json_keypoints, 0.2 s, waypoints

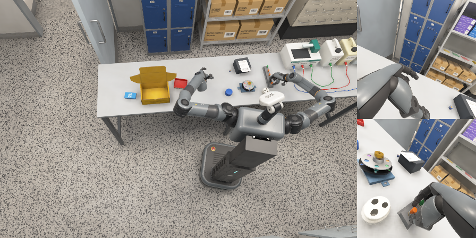R 611 -218 950, -6 7 -100, 77 63 0, 9, tips 17 29 124, 25 64 125, 6 44 75, -13 40 67. L 490 344 1099, 55 -59 -59, -67 -74 11, 53, tips 17 1 123, 28 -93 125, 6 -44 75, -13 -40 67. Base. Camera -555 451 2639, 38 3 -93, 17 -98 3
{"right": {"points": [618.9, -227.0, 1069.6, 600.0, -227.2, 950.2, 622.2, -209.0, 950.1], "thumb": [17.1, 28.8, 123.5], "index": [25.0, 63.9, 124.6], "middle": [5.6, 44.1, 74.9], "ring": [-13.1, 40.4, 67.0]}, "left": {"points": [423.9, 414.7, 1170.4, 465.5, 317.3, 1103.1, 514.3, 371.1, 1095.2], "thumb": [16.6, 1.1, 123.4], "index": [27.8, -93.0, 124.9], "middle": [5.6, -43.7, 75.0], "ring": [-13.1, -40.3, 67.0]}, "base": [0.0, 0.0, 0.000]}

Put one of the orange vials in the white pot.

{"right": {"points": [619.0, -226.3, 1069.2, 603.7, -224.4, 949.8, 619.1, -211.7, 949.7], "thumb": [17.1, 35.8, 123.6], "index": [24.8, 57.3, 124.8], "middle": [5.6, 44.1, 74.3], "ring": [-13.1, 39.6, 66.9]}, "left": {"points": [424.4, 414.6, 1170.6, 466.1, 317.3, 1103.3, 514.8, 371.0, 1095.4], "thumb": [16.5, 0.9, 123.5], "index": [27.8, -93.2, 124.9], "middle": [5.6, -43.8, 74.4], "ring": [-13.0, -40.6, 67.4]}, "base": [0.2, 0.0, 0.001]}
